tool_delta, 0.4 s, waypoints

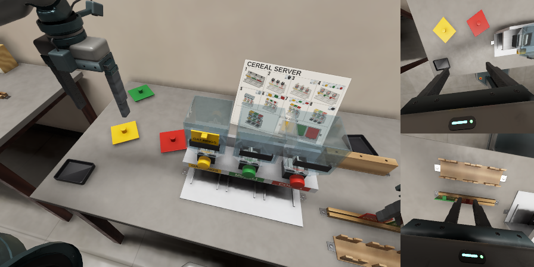R 519 547 178, 1 100 4, -97 0 23, 35. L -247 319 374, 0 100 0, 97 0 -24, 114. Base. Camera 637, 0 75 66, 100 0 0

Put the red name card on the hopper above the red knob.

R501504532500500500500 L500500500 B500500500
